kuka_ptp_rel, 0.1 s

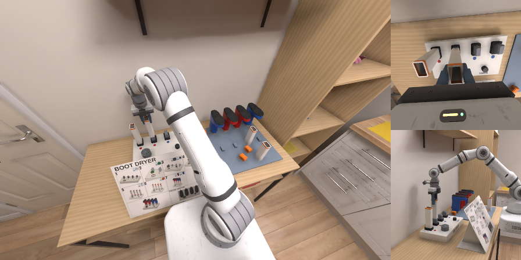R joints -22 41 78 0 61 22, 650 235 236, 0 0 -100, 0 -100 0, 30. Torso joints 581. Base. Head -17 47. Camera 1 127 792, 65 -20 -73, -29 -96 0

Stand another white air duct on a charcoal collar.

PTP_REL {A1 0.02, A2 0.37, A3 0.47, A4 0.00, A5 -0.82, A6 -0.02}
GRIP(24.5)
